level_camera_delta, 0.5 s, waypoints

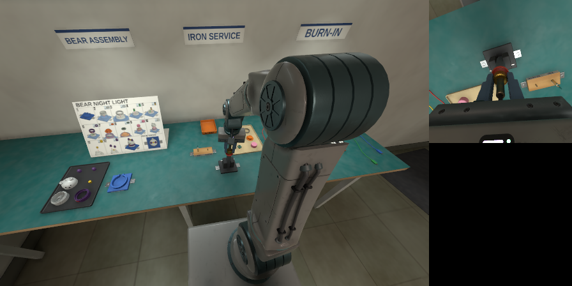R 71 505 445, 0 100 1, -100 0 5, 25. Camera 642, 0 72 70, 100 0 0

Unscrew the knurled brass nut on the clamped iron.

R500501500500359499475
